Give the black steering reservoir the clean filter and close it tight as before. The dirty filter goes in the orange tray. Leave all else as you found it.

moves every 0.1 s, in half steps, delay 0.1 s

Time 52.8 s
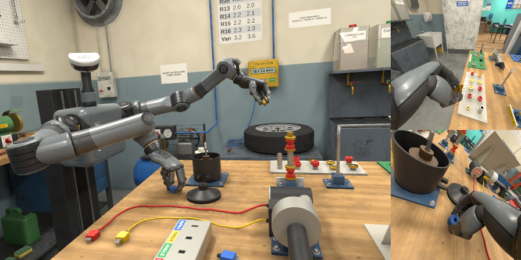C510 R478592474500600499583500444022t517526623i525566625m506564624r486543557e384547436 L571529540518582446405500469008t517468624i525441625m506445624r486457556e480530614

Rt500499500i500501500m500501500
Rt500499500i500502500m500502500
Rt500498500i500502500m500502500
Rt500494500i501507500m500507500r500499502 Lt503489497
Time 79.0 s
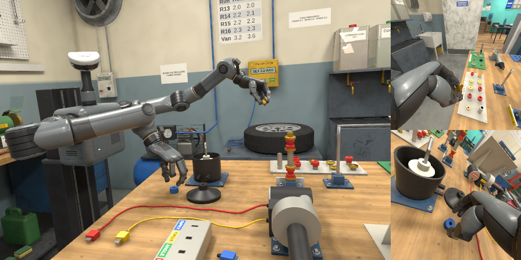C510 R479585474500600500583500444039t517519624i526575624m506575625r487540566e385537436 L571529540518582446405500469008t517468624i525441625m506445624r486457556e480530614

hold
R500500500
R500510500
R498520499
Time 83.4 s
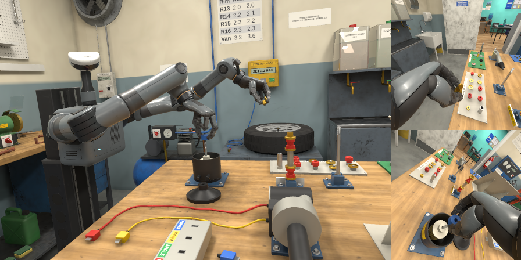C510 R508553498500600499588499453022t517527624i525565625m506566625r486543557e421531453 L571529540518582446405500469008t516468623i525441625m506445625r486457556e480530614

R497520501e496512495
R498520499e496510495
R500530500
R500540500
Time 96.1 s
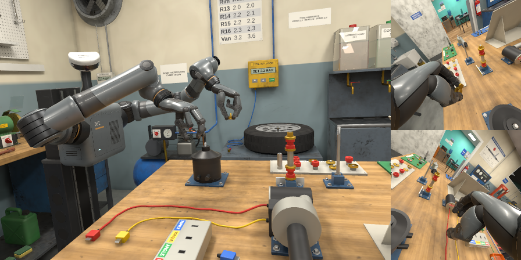C510 R496544459526595483576469443040t517518623i526575625m506575625r487540566e389528437 L530540512501598481402505520008t517468624i525441625m506445625r486457556e480530605

R466492400489510481500 L445518458521526499500
R468492400490510479500 L440526458518520500500
R467492402489512478500 L435532456512514499500
R468492412489510481500 L441542461510512498500
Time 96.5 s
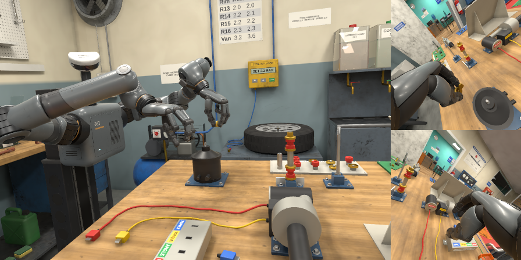C510 R488542434540587472564451441040t517518623i526575625m506575625r487540566e369523437 L515547502500600495407502537008t517468624i525441625m506445625r486457556e479530598

R474494424492510485500 L453544469509510500500
R481496441493508487500 L466538478506508501500
R487498460495504493500 L479528485504506500500
R494500481497502496500 L490512493502504501500
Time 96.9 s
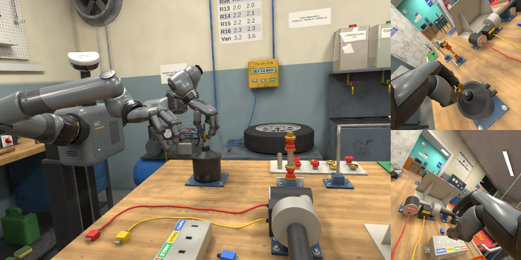C510 R484541422545582466557444440040t517518623i526575625m506575625r487540566e360518440 L508554497500600500409500542008t517468624i525441625m506445625r486457556e479532594

R498500495
hold
hold
L500506500
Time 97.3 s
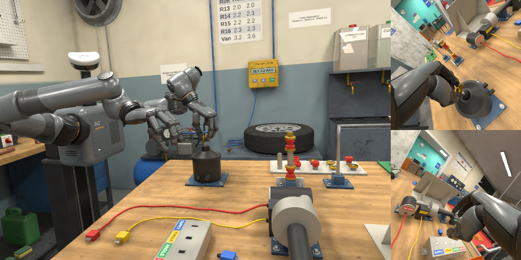C510 R484541422546582466557444440040t517518623i526575625m506575625r487540566e359518440 L508554498500600500409500542008t517468624i525441625m506445625r486457556e479532594

L500512500e501514503
L499514502
L499512502
L500512500
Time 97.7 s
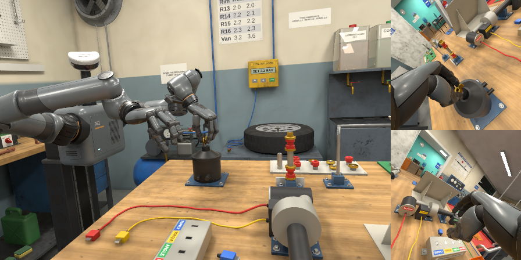C510 R484541422546582466557444440040t517518623i526575625m506575625r487540566e359518440 L508557498500600500409500542008t517468624i525441625m506445625r486457556e479534594

L500510500
L500506500
hold
hold
Lt501494499i500505499m500501500
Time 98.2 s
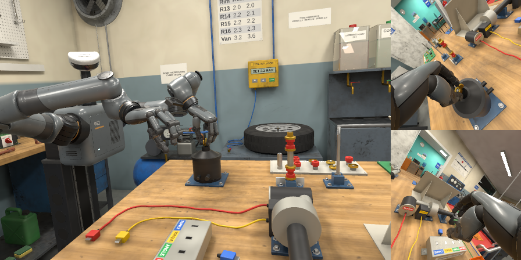C510 R484541422546582466557444440040t517518623i526575625m506575625r487540566e359518440 L508558497500600500409500542010t516470624i525440626m506445625r486457556e479535594

Lt500499500i500501500m500499500
Lt500501500i500499500
Lt500501500i500498500m500498500
Lt500502500i500498500m500497500
Lt500503500i500497500m500496500
Lt500508499i501492499m500489500r500501504
Lt500511499i501488499m500485500r500501505
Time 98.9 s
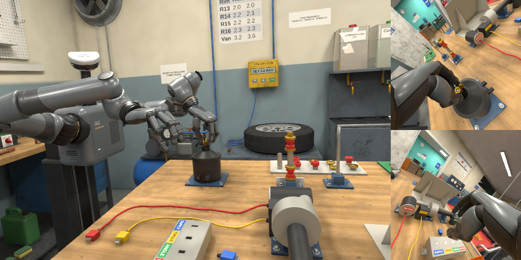C510 R484541422545582466557444440040t517518623i526575625m506575625r487540566e359518440 L508559498500600500409500542023t516475624i525434625m506437624r487458558e479535595

Lt500515499i501485499m500482500r500501505
Li501488500m500486500r500501505
Lt500505500r500501505
Lr500501504
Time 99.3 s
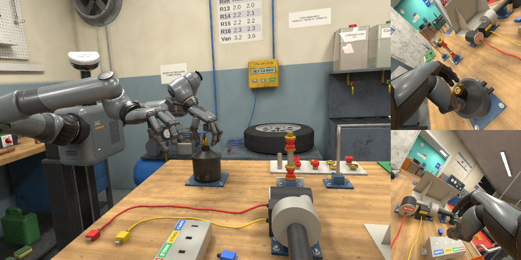C510 R484541422545582466557444440040t517518623i526575625m506575625r487540566e359518440 L508559498500600500409500542050t516487623i527420625m506420625r487459565e479535595

hold
Lr500500501
Lr500500501
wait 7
L500498500
L503496499
L510494503
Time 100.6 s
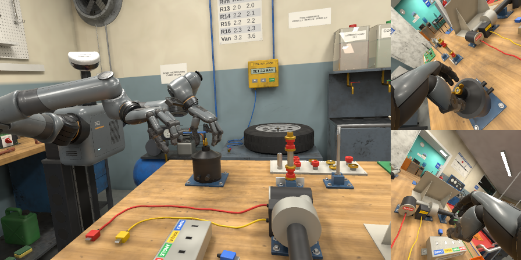C510 R484541422545582466557444440040t517518623i526575625m506575625r487540566e359518440 L508558497500600500409500542050t516487623i527420625m506420625r487460567e479535594

L520494510
L529494513
L537496512
L540496500
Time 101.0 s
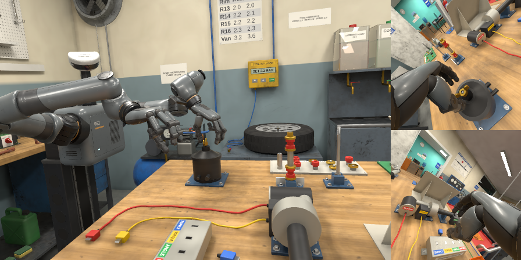C510 R484541422546582466557444440040t517518623i526575625m506575625r487540566e359518440 L513557499500600500409500542050t516487623i527420625m506420625r487460567e479534595

L544498484
L533500465
L511502452t501497500
L485500454t501496500
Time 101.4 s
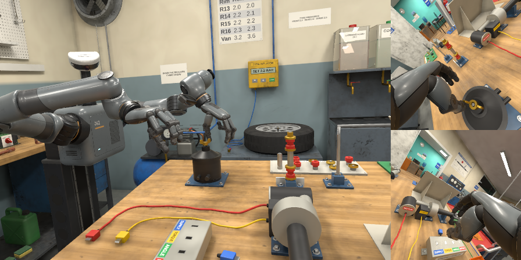C510 R484541422545582466557444440040t517518623i526575625m506575625r487540566e359518440 L521557495499600500409499542052t515489623i527420625m506420625r487460567e477532587

L461500467t502496500
L450500488t503497500
L448500514t504500501e509512522
L463502537e515518537
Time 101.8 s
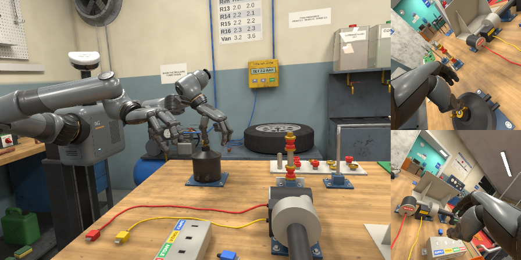C510 R484542422545582466557444440040t517518623i526575625m506575625r487540566e359518440 L512557490500600500409500542045t518481623i527420625m506420625r487460567e477532587

L490500551t501505501
L518500549t499505500
L541500534t498505500
L551500510t497503500
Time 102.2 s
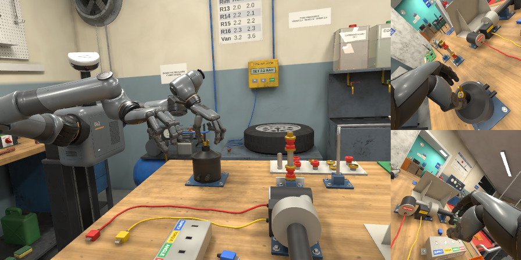C510 R484541422546582466557444440040t517518623i526575625m506575625r487540566e359519440 L512557499500600500409500542050t520486624i527420625m506420625r487460567e479534595

R502500501 L549500482t497501500
R501500498 L532502460t497498499
L506502449501500498500t498496499
L478500455t499495499
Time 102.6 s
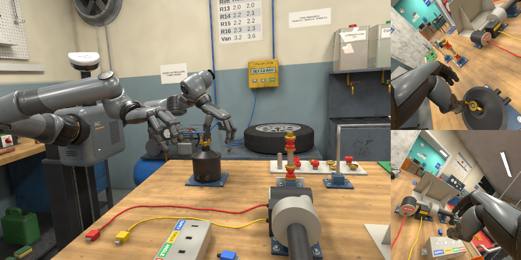C510 R484541422545582466557444440040t517518623i526575625m506575625r487540566e360519440 L521557494499600500409499542054t515491624i527420625m506420625r487460567e477532587

L457498469t502495500
L450500492t504496500
L450500519
L466502541t504503501e516518544
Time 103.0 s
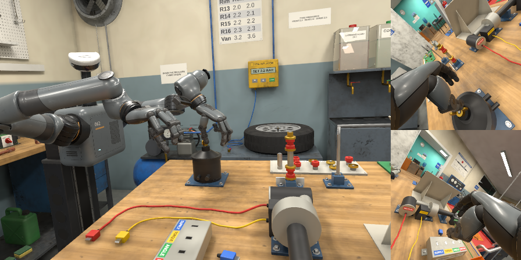C510 R484541422545582466557444440040t517518623i526575625m506575625r487540566e360519440 L512557491500600500409500542044t517481623i527420625m506420625r487460567e477532588

R498498504 L493502553t502505501
L523500548t500506501
L544500529t498505500
L550502503t497503500
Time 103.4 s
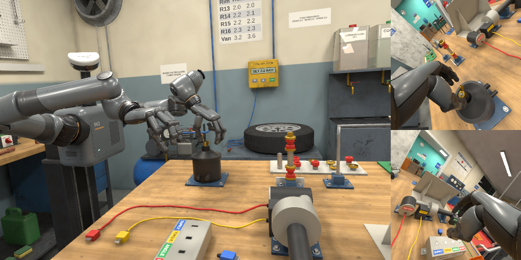C510 R484541422546582466557444440040t517518623i526575625m506575625r487540566e359519440 L514557499500600500409500542051t520488624i527420625m506420625r487460567e479534595

R503502499 L547500479t496500500
R501502498 L526500457
L499500448t498496500
L473500457t500495500
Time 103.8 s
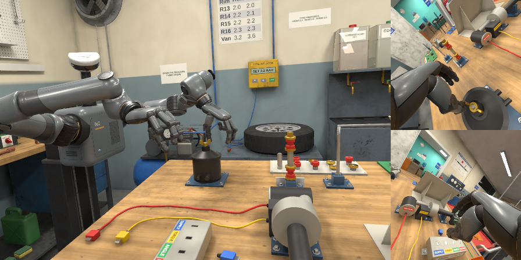C510 R484541422545582466557444440040t517518623i526575625m506575625r487540566e360519440 L521557494500600501409499542055t515491624i527420625m506420625r487460567e476532586

L455500475t502494500
L449500499t504496500
L452502525t505500500
L471502544t504505501
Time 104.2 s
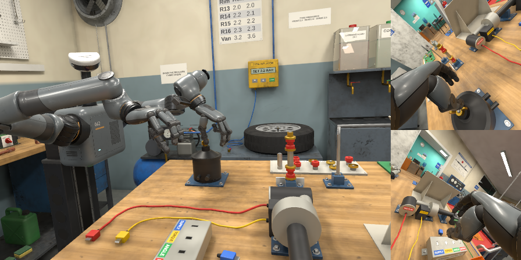C510 R484542422545582466557444440040t517518623i526575625m506575625r487540566e360519440 L511557491500600500409500542043t517480623i527420625m506420625r487460567e477532588

L500502554t502507501e515516550
L527500545t499506500e510514532
L547502526t497505500
L551502497
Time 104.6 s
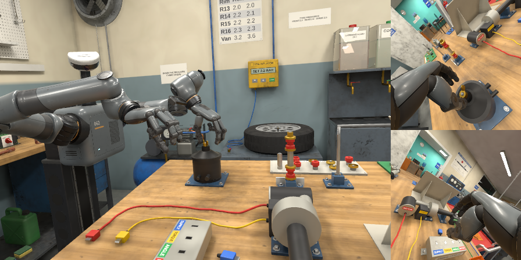C510 R484541422546582466557444440040t517518623i526575625m506575625r487540566e359518440 L514558499500600500409500542051t520488624i527420625m506420625r487460567e479535595

R503500499 L542498470t497500500
R499500497 L519500454t498497500
L492500449
L468500461t500495500
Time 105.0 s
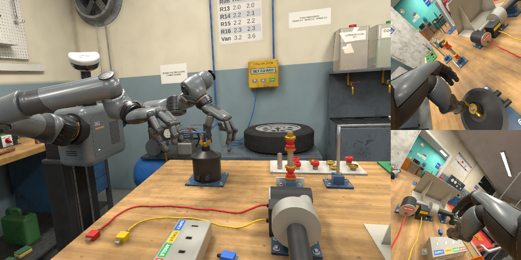C510 R484541422546582466557444440040t517518623i526575625m506575625r487540566e359518440 L521558493500600501409500542054t515491624i527420625m506420625r487460567e476532586

L452500480t502495500
L449500503t504497500
R499498502 L456502529t504501500
L478502547t503505500
